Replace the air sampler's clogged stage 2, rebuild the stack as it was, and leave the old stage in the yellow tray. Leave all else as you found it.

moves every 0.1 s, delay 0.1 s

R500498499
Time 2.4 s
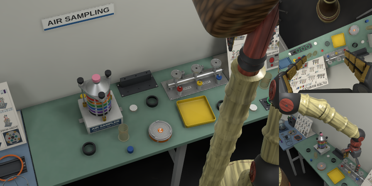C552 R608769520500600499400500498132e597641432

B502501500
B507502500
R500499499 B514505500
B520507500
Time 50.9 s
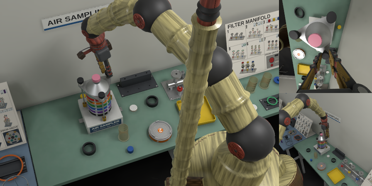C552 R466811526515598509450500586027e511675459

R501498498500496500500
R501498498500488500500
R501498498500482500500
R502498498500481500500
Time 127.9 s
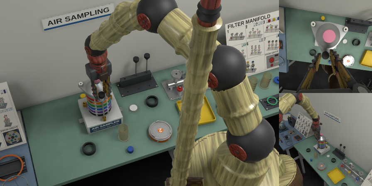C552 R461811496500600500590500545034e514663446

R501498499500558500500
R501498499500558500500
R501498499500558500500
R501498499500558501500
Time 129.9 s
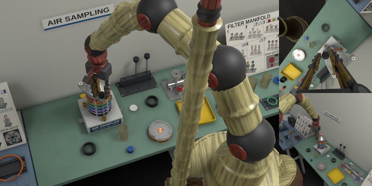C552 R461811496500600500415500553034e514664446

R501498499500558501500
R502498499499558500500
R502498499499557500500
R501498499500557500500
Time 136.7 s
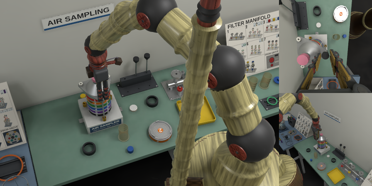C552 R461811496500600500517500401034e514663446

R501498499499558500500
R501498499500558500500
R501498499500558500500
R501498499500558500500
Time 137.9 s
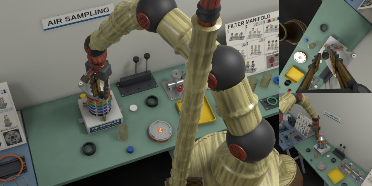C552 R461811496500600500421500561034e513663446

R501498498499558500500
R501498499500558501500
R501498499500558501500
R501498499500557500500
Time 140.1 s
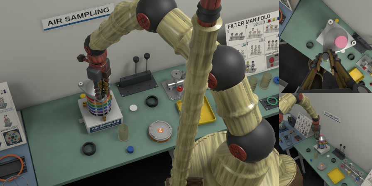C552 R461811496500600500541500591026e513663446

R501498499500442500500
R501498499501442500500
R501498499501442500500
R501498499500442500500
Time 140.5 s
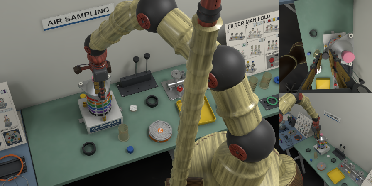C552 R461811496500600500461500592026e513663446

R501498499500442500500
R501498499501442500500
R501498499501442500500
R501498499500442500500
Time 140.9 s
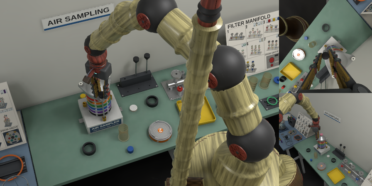C552 R461811496500600500406500533026e513663446

R501498499500443500500
R501498499500443500500
R501498499500442500500
R501498499500442500500
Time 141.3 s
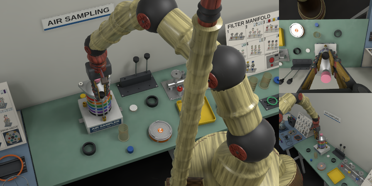C552 R461811496500600500412500453026e513663446

R501498499500442500500
R501498498501442500500
R501498498501442500500
R501498498500442500500
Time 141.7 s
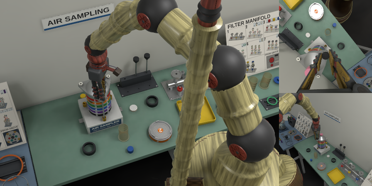C552 R461811496500600500476500403026e514663446

R501498498500442500500
R501498498501442500500
R501498498501442500500
R501498498501442500500
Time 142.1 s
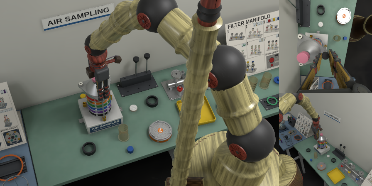C552 R461811496500600500556500417026e514663446

R501498498501442500500
R501498499500442500500
R501498499500442500500
R501498499500442500500
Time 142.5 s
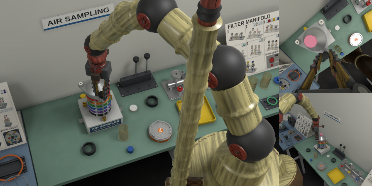C552 R461811496500600500599500486026e513663446

R501498499500446500510
R501498499501465501508
hold
R501498499500498500500
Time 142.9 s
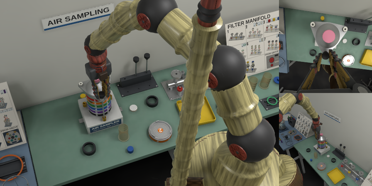C552 R461811496500600500585500553027e514663446

R502498498
hold
hold
hold
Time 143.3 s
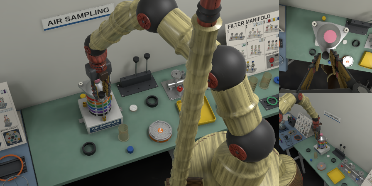C552 R461810496500600500584500555034e514663446

R501498499500522500500
R501498499500543500500
R501498499500553500500
R501498499500554500500
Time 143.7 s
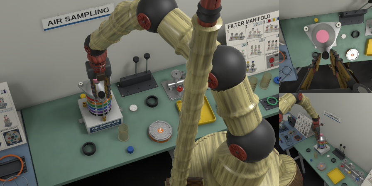C552 R461810496500600500598500519034e514663446

R501498499500554501500
R501498499500554501500
R502498499500554500500
R502498499500554500500
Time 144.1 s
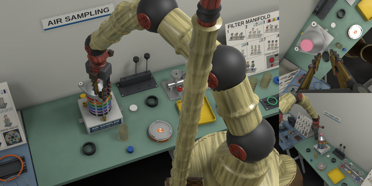C552 R461810496500600500583500444034e514663446

R501498499500554500500
R501498498500554500500
R501498498499554500500
R501498499499554501500
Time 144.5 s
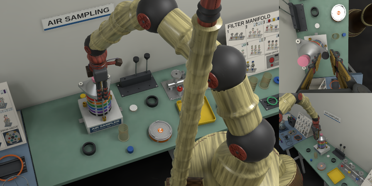C552 R461810496500600500520500402034e514663446

R501498500500554501500
R502498499500554500500
R502498498500554500500
R501498498500554500500
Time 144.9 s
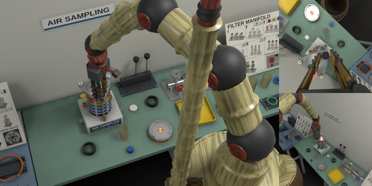C552 R461810496500600500445500416034e514663446

R501498499500554500500
R501498499499554500500
R501498499500554501500
R501498499500554501500
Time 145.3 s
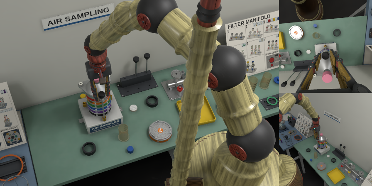C552 R461810496500600500402500479034e514663446

R502498499500554500500
R502498499499554500500
R501498499500554500500
R501498499500554500500
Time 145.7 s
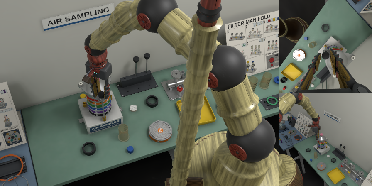C552 R461810496500600500415500553034e514663446

R501498498500554500500
R501498498500554501500
R501498499500554501500
R501498499500554500500
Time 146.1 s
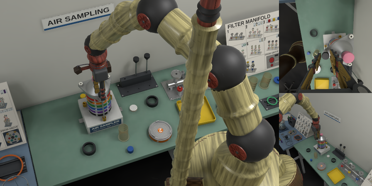C552 R461810496500600500487500599034e514663446

R501498499500554500500
R501498499500550500500
R501498499500532500500
hold
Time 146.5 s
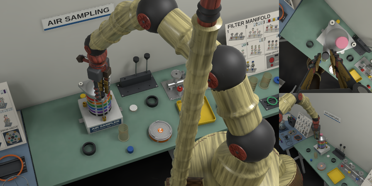C552 R461810496500600500548500588034e514663446

R501498498500502500500
R501498498500500500484
hold
Re495500505
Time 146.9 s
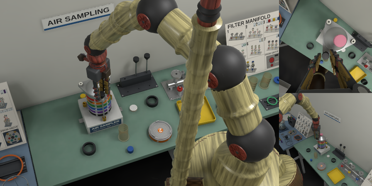C552 R461810496500600500552500585034e514663446

hold
hold
R502498499
hold
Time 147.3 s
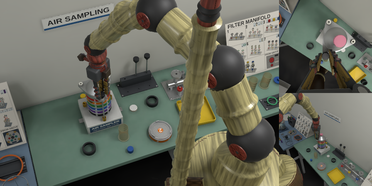C552 R461810496500600500552500586027e513663446

hold
hold
hold
R502498498500497500490
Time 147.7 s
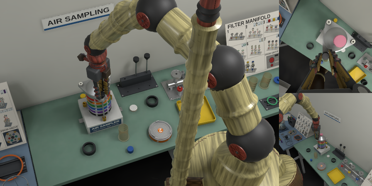C552 R461810496500600500552500586026e513663446

R502498498500480500500
R502498498500461500500
R502498498501451500500
R502498499501449500500
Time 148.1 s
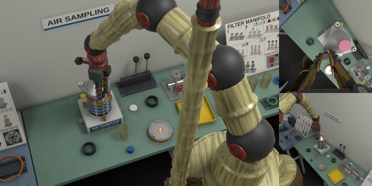C552 R461810496500600500509500600026e513663446

R502498499500448500500
R502498499500448500500
R502498499501448500500
R502498499501449500500
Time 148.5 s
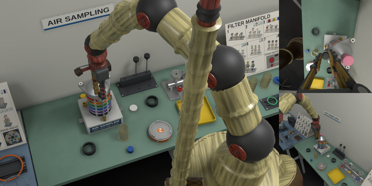C552 R461810496500600500447500585026e514663446

R501498499501449500500
R501498499501449500500
R501498499501448500500
R501498499501449500500
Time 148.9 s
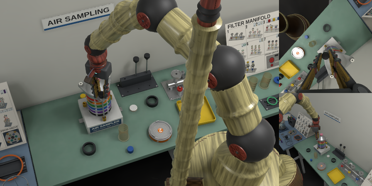C552 R461810496500600500404500528026e513663446

R501498499501449500500
R501498499501452500510
R501498499500469500508
hold
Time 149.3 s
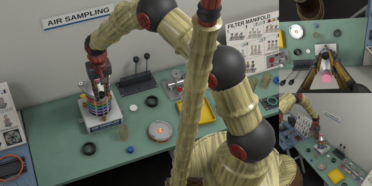C552 R461810496500600500408500460026e513663446

hold
hold
hold
hold
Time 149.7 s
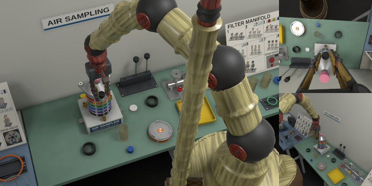C552 R461810496500600500410500456034e513663446

hold
R501498499500518500500
R501498499500536500500
R501498499500544501500
R501498499500545501500
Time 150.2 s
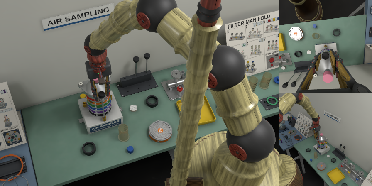C552 R461810496500600500402500480034e513663446

R502498499500545500500
R501498499500545500500
R501498499500545500500
R501498499500543500503
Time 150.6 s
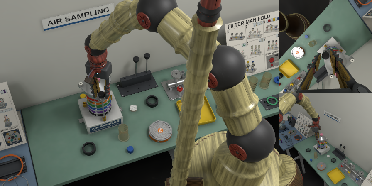C552 R461810496500600500410500543034e514663446

R501498499501529499500
R500498499503515497500
R500498498505509495500
R500499498506509494500
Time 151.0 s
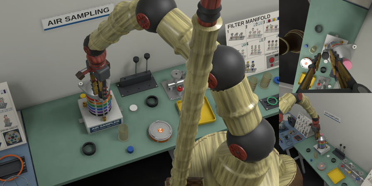C552 R461810496502600501436500577034e513663445

R500499498505508493500
R501499498504507494500
R501499499503506496500
R502498499502504497500
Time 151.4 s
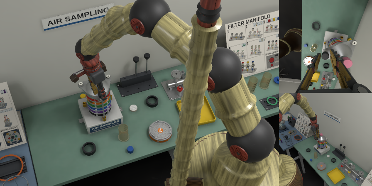C552 R461811496512599508446500584037e509665443

hold
hold
hold
R501499498500500500481
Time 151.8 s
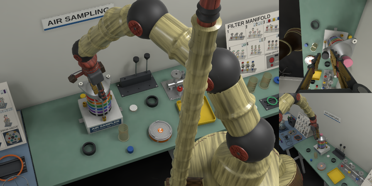C552 R461810496515598509449500586037e508666443

hold
hold
hold
hold
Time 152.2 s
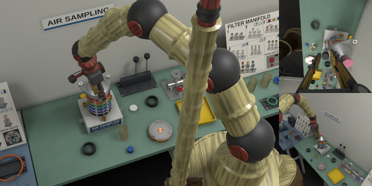C552 R461811496515598509449500586032e508666443

hold
hold
hold
hold
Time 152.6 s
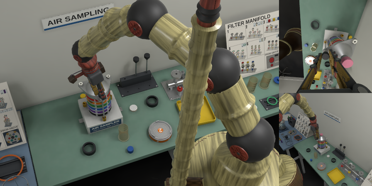C552 R461811496515598509449500586026e508666443

hold
R501498499500496500500
R502498499500489500500
R502498499500483500500
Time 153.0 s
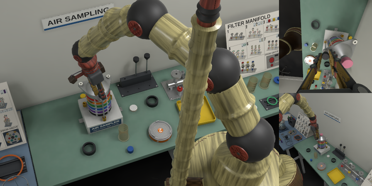C552 R461811496515598509446500584026e508666442

R502498499500481500500
R502498499500480500500
R502498499500480500500
R501498499500481500500
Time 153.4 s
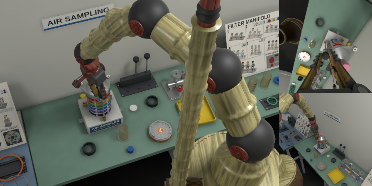C552 R461811495511598513425500566026e508664441

R501498499500481500500
R501498499500481500500
R501498499500481500500
R501498499501481500500
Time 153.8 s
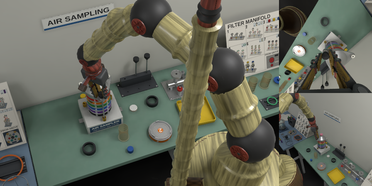C552 R461811495508599515410500543026e510662441

R501498499501481500500
R501498499500481500500
R501498499500481500500
R501498499500481500500
